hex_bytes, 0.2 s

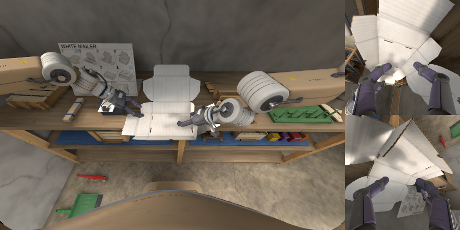R 63 416 303, -44 76 48, -77 -5 -63, 61, tips 0 -39 146, 0 39 147. L -156 427 358, 59 80 12, -36 12 93, 49, tips 0 33 146, 0 -33 147. Base. Head 0 52. Camera 533, 0 79 61, 100 0 0

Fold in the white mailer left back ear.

74E7D69ED8F490E9BE82C8008008008008008008EF89A7808097AA7479BC800800800800800800800800800800800
